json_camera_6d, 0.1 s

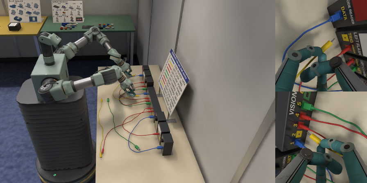R -23 24 1707, 58 71 40, -80 40 45, 13, tips 0 28 101, 6 3 144, -7 4 144. L -58 -142 1923, 50 57 65, 82 -55 -15, 13, tips 0 -28 103, 7 -2 144, -7 -1 144. Base. Camera 1127, 4 -80 -60
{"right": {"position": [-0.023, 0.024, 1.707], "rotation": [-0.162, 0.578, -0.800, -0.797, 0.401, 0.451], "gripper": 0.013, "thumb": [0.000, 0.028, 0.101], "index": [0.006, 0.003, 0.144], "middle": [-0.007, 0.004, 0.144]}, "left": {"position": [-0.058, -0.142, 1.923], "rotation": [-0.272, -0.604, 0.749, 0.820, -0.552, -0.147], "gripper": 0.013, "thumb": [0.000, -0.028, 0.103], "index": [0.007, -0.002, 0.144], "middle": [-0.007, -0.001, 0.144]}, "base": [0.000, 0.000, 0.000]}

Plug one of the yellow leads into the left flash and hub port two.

{"right": {"position": [0.000, 0.023, 1.733], "rotation": [0.033, 0.601, -0.799, -0.790, 0.504, 0.347], "gripper": 0.009, "thumb": [0.000, 0.028, 0.102], "index": [-0.005, 0.003, 0.138], "middle": [0.003, 0.002, 0.138]}, "left": {"position": [-0.031, -0.121, 1.920], "rotation": [-0.110, -0.608, 0.786, 0.853, -0.464, -0.239], "gripper": 0.000, "thumb": [0.000, -0.028, 0.102], "index": [-0.003, 0.000, 0.138], "middle": [0.003, 0.000, 0.139]}, "base": [0.000, 0.000, 0.000]}
